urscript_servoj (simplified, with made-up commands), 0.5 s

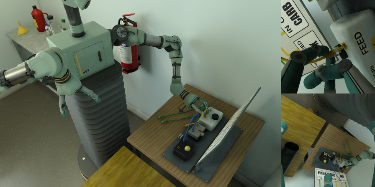R joints 124 51 -92 117 -83 113 111, 338 -186 1277, -15 22 -96, -20 95 25, 142, tips 0 -82 147, 71 41 147, -71 41 147. L joints 42 65 -93 94 -37 -58 152, 550 445 899, 97 7 -24, -24 -3 -97, 17, tips 0 -29 102, 10 0 146, -10 -1 146. Torso joints 468. Base. Camera 1003 -361 1890, -58 43 -69, 63 78 -4
right: servoj([2.1709, 0.8870, -1.6063, 2.0470, -1.4564, 1.9681, 1.9411])
right: rq_move(0)
right: set_thumb([0.000, -0.082, 0.147])
right: set_index([0.071, 0.041, 0.147])
right: set_middle([-0.071, 0.041, 0.147])
left: servoj([0.7297, 1.1405, -1.6248, 1.6459, -0.6502, -1.0047, 2.6607])
left: rq_move(224)
left: set_thumb([0.000, -0.029, 0.102])
left: set_index([0.010, 0.000, 0.146])
left: set_middle([-0.010, -0.001, 0.146])
set_torso([0.468])
set_base([0.000, 0.000, 0.0000])

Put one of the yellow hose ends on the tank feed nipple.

right: servoj([2.1705, 0.8844, -1.6069, 2.0443, -1.4568, 1.9683, 1.9407])
left: servoj([0.7140, 1.1279, -1.6247, 1.6212, -0.6662, -1.0021, 2.6810])
left: rq_move(216)
left: set_index([-0.014, 0.004, 0.132])
left: set_middle([0.013, 0.005, 0.132])
set_base([0.000, 0.000, 0.0004])
